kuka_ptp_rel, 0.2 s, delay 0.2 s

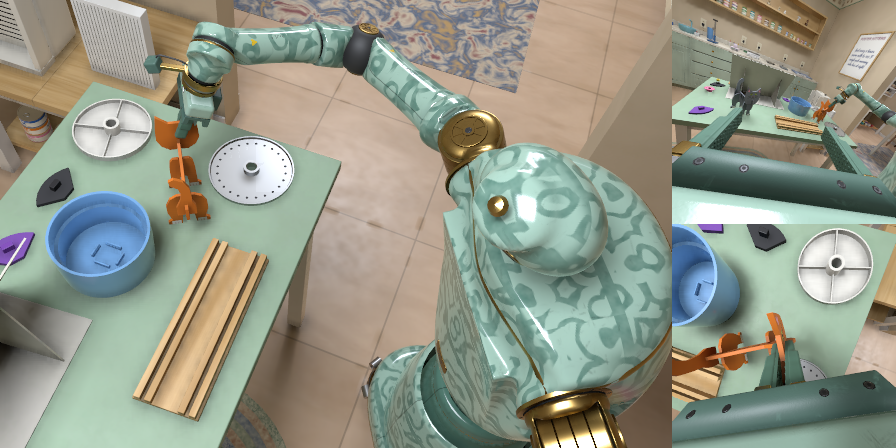R joints 80 69 -52 90 -135 102 -18, 588 -469 142, 36 2 -93, 5 -100 0, 5. L joints -13 34 75 137 -79 86 -50, 334 367 287, 74 -67 -7, -66 -74 13, 110. Torso joints 207. Base. Camera 515 379 1112, -16 -52 -84, -98 17 9

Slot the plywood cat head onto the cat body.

R: PTP_REL {A1 -0.01, A2 0.07, A3 0.02, A4 0.13, A5 0.01, A6 0.02, A7 0.06}
R: GRIP(35.5)
L: PTP_REL {A1 -0.02, A2 -0.05, A3 0.09, A4 -0.01, A5 0.05, A6 0.07, A7 -0.06}
